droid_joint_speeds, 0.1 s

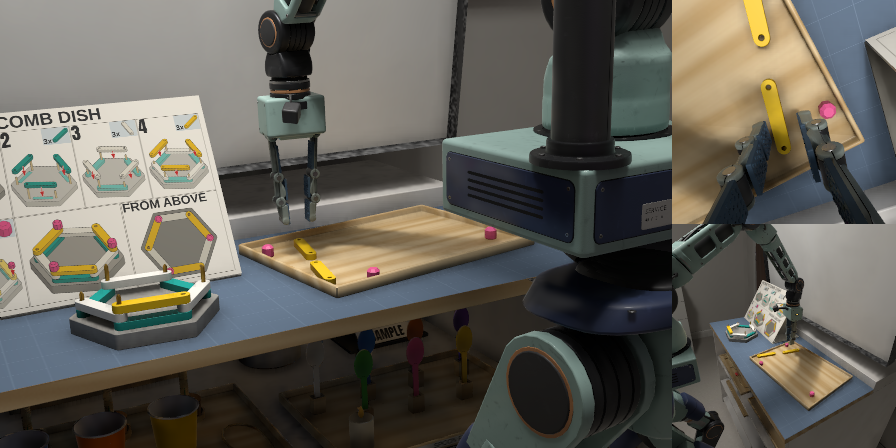R joints -16 51 -4 88 5 41 19, 572 126 82, 0 -1 -100, 15 99 -1, 30. Torso joints 371. Base. Camera -672 683 416, 86 -43 -26, -46 -89 -4

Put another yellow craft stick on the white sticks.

[0.05, 0.03, 0.00, 0.04, 0.05, -0.14, 0.02, 0.78, 0.000, 0.000, 0.000, 0.00]
